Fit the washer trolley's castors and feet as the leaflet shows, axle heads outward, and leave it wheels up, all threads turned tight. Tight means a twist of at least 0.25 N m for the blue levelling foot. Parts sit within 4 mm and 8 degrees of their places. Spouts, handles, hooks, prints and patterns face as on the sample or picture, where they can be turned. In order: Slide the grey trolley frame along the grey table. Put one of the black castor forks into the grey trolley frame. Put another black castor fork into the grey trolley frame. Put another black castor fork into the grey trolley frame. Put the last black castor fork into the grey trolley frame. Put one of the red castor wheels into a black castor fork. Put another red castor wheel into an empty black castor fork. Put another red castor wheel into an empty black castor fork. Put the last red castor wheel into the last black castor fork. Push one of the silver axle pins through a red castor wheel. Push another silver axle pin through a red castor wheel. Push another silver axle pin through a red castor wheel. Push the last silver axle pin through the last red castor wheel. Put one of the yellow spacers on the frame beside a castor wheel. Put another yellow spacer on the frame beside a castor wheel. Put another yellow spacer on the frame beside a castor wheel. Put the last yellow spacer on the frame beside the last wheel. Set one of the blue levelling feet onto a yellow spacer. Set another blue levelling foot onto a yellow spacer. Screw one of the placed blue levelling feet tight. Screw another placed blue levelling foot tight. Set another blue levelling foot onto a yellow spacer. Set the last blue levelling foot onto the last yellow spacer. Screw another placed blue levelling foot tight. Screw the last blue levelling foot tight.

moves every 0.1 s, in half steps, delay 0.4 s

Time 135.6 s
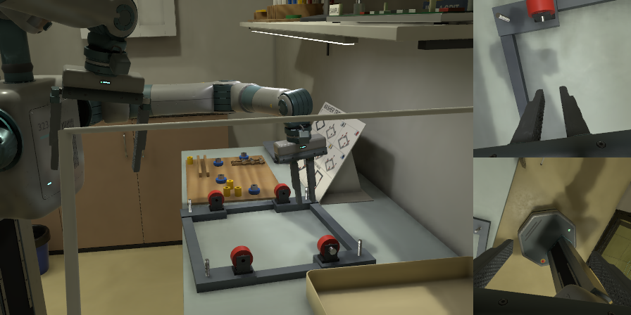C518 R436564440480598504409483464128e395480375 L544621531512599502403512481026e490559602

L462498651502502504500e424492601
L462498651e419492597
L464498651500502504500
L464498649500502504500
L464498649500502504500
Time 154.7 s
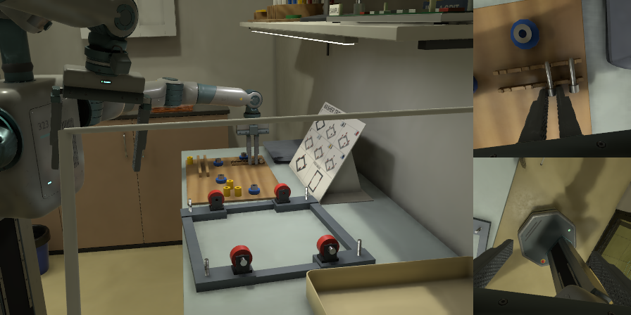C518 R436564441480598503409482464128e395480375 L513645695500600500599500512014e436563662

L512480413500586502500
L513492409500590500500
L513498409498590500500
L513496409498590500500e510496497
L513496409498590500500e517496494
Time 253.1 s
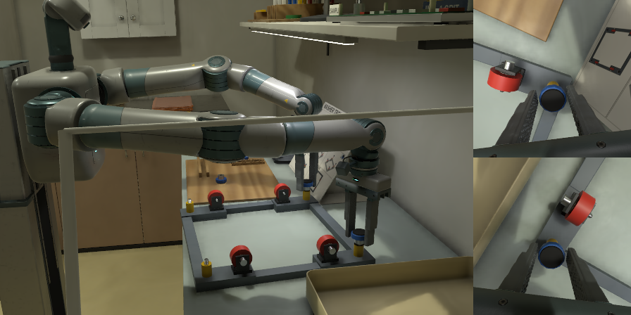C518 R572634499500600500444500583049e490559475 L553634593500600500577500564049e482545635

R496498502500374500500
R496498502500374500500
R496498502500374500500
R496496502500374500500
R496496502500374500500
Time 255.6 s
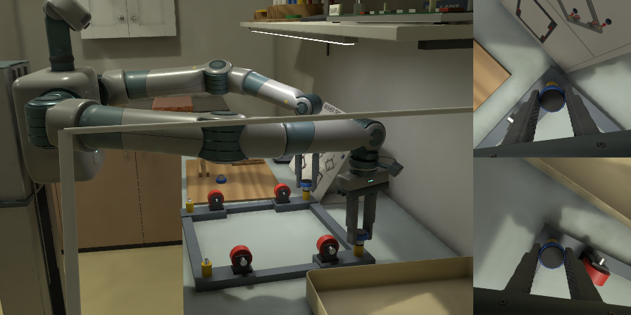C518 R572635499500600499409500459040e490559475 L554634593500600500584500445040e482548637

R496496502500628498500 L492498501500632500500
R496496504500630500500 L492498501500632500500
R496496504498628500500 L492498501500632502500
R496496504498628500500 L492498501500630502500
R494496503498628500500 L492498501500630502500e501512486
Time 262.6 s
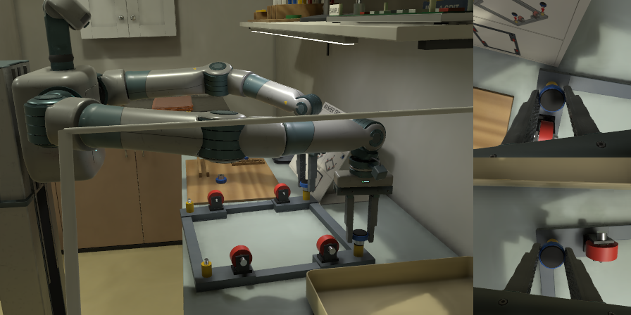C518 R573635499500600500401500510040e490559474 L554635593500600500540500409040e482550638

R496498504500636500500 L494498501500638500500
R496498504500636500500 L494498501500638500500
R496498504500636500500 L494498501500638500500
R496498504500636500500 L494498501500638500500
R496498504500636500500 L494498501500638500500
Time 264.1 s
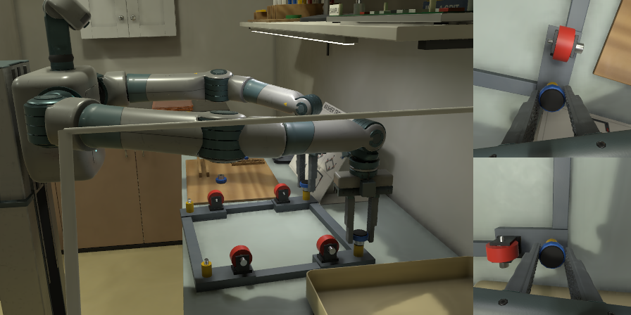C518 R573635499500600500600500497040e490559474 L554635593500600500455500590040e482556639

L494498501500548500500
R496498504500514500500
hold
hold
R496498504500454500510 L494498501500454500510
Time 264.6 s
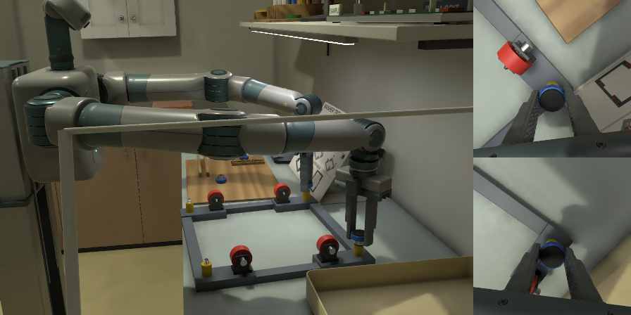C518 R572635499500600500560500420040e490557474 L554635593500600500542500591040e482556640

R496498504500408500509 L494498501500408500509
R496498502500372500500 L496498502500372500500
R498496500500364500500 L498498502500364500500
R498496502500364500500 L498498502500364500500
R498496502500364500500 L498498502500364500500
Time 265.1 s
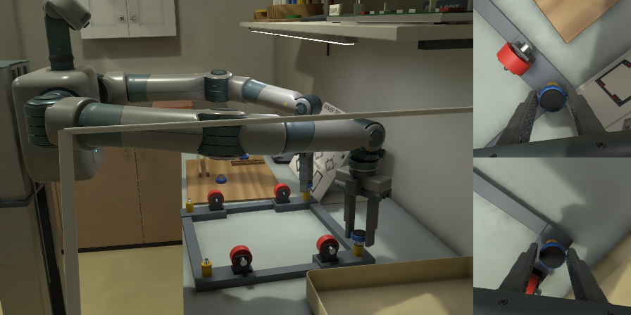C518 R572635499500600500568500427050e490557474 L553635593500600500533500594050e482556640

R496496502500364500500 L498496502500364500500
R496496502500362500500e505504515 L498496502500364500500e501494488
R496496502500362500500 L496496502500364500500
R496496502500362500500 L496498502500364498500
R496496502500364500500 L496498502500364498500
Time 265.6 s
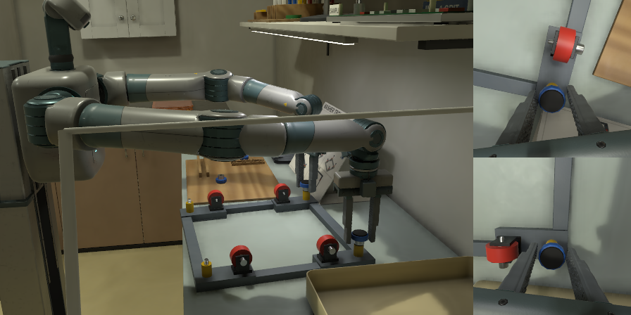C518 R572635499500600500600500508049e491558475 L553635593500600501446499584049e482556639

R496498502500364500500 L496498502500362500500
R496498502500364500500 L498498502500362500500
R496498500502364500500 L498498502500362500500
R498496500502364500500 L498498502500364498500
R498496502502364500500 L496498502500364498500
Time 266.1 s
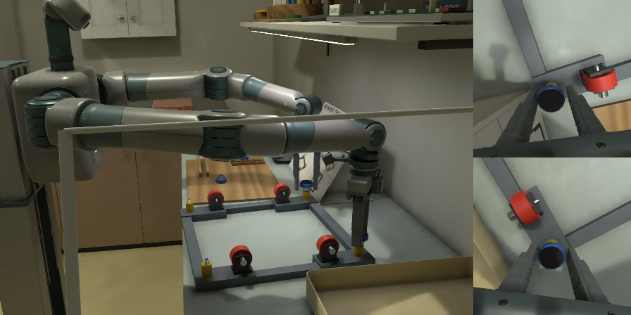C518 R572635499499600500534500594049e491558475 L553635593500600500401500487049e482553639

R496496502500364498500 L496496502500364500500
R496498502500364498500 L496498502500364500500
R496498502500364500500 L498498502500364500500e502494482
R496498502500362500500 L496498502500364500500
R496498504500362500500 L498496502500364500500
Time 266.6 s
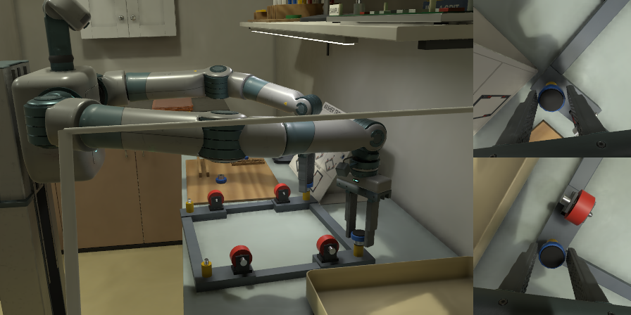C518 R572635499499600500446500584049e491559475 L553635593500600500451500413049e482552638

R496496502500362500500 L496496502500362500500
R498496502500364500500 L498498502500362500500
R498496502500364500500 L498498502500362498500
R496498502500364500500 L498498504500364500500
R496498502500364500500 L496498502500364500500
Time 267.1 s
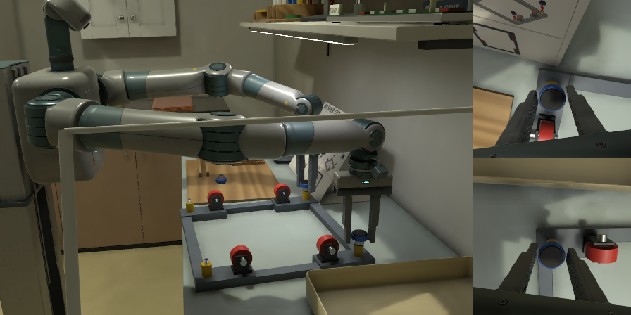C518 R572635499500600500401500486049e490559474 L553635593500600500558500419049e482550637

R496498502500364500500 L496498502500364500500
R496498502500370500500 L496498502500372500500
R496496502500408500500 L496496502500410500500
R496496502 L498498502500452500500
hold
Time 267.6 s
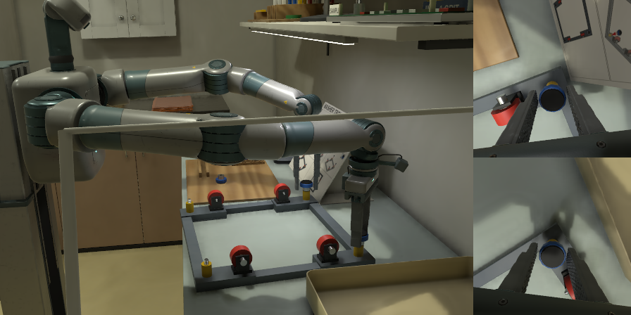C518 R572635499500600500451500413049e490560474 L553635593500600500600500498049e482548637

hold
L496498502
R498496502500506500460 L496498502500508500460
R498496502500542500460 L496498502500546500460
R496496504500584500460 L496498502500590500460
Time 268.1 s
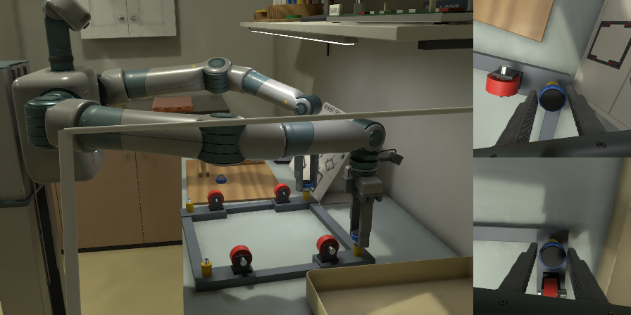C518 R572635499500600500510500400049e490560474 L553635593500600500583500556049e482546636

R496496504500616498500 L494498501500622500490
R496496502500626500500 L496498502500634500490
R496496502500628500500 L496498502500638500490
R496496502498628500500 L496498502500638500500
R496496502498628500500 L496498502500636500500
R496496502498628500500e506494519 L496498502500636500500
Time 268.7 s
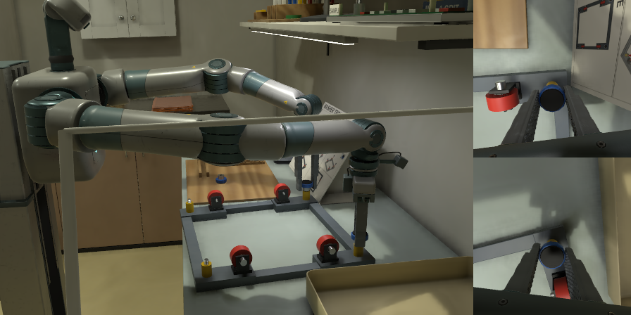C518 R572635499500600500471500404040e490560474 L554635593500600500598500517040e482547637

R496496502500628500500 L496498502500636500500
R496496502500628500500 L496498502500638500500
R496498502500628500500 L496498502500636500500
R496496502500630500500 L496498502500636500500
R496496502500630500500 L496498502500636500500
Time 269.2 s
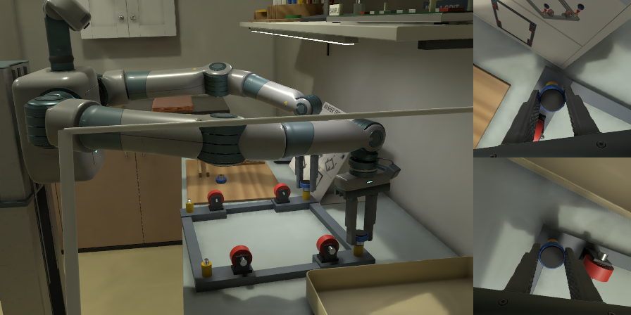C518 R572635499500600500405500469040e490560474 L553635593500600500566500425040e482550638

R496496502500628502500 L496498502500638500500
R496496502500628502500 L496498502500638500500
R494496501500628500500 L496498500500636500500
R494496503500628500500 L496498500500636500500
R494496503500628500500 L496498500500636500500
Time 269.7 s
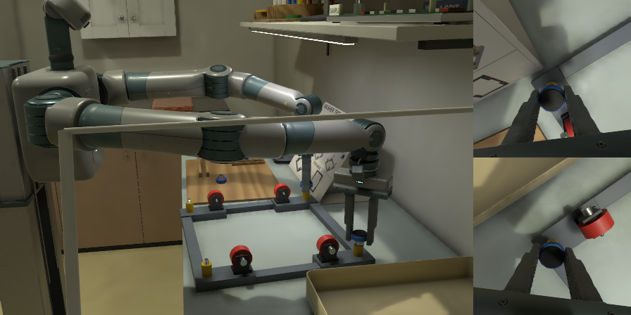C518 R573635499500600500421500561040e490559474 L553635593500600500470500405040e482552639

R494496503500628500500 L496498500500636500500
R496496504500628500500e504504516 L496498502500636500500e501508486
R496496504500628500500 L496498500500636500500
R496496504500628500500 L496498500500638500500
R496496504500630500500 L496498500500638500500
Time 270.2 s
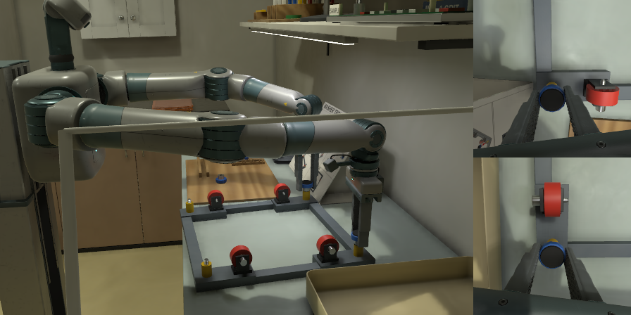C518 R573635499500600500505500600040e490559475 L553635593500600500403500477040e482554639

R496496504500630500500 L494498499500636500500
R496496504500628500500 L494498499500636500500
R496496504500628500500 L494498499500636500500
R496496504500628500500 L494498499500638500500
R496496504500628500500 L494498499500630500500
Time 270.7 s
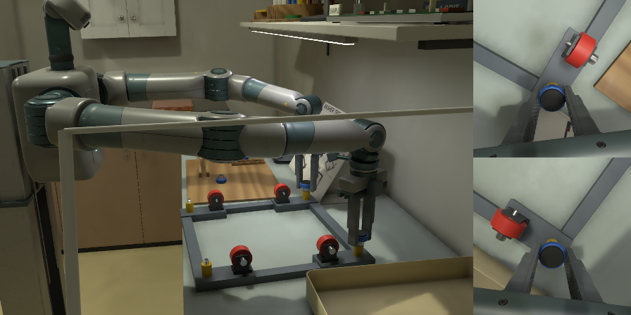C518 R573635499500600500579500561040e490559475 L554635593500600500423500563040e482555639

R496496504500628500500 L494498499500592500500
R496496504500622500500
R496496504500586500500
R496496504500544500500
hold
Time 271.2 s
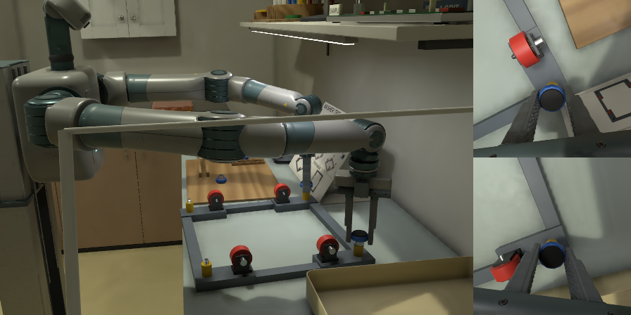C518 R572635499500600500592500460040e490559474 L554636593500600500524500597040e482556640

hold
R496496504500500500500
hold
R496496504500492500510 L494498501500492500510
R496496504500454500509 L494498501500454500509
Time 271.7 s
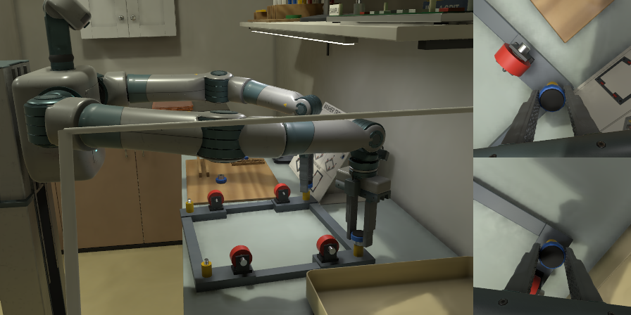C518 R572635499500600500556500417040e490558474 L554636593500600500543500590040e482557640

R496496504500410500500 L494498501500410500500
R498498500500378500500 L498496504500378500500
R498498500500366500500 L500498502500366500500
R498498502500364500500 L498498502500364500500e503498484
R496498502500362500500e503502514 L498498502500362500500
R496498502500362500500 L496496502500362500500
